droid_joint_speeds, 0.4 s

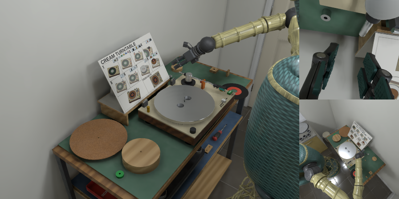R joints 115 69 54 121 51 45 74, 769 -348 194, 71 11 -70, 0 99 16, 45. Torso joints 718. Base. Camera -7 925 1042, 49 -63 -60, -79 -61 -1

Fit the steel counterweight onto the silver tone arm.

[-0.53, 0.20, 0.27, -0.09, -1.35, -0.62, 0.88, 0.60, 0.000, 0.000, 0.000, 0.000]
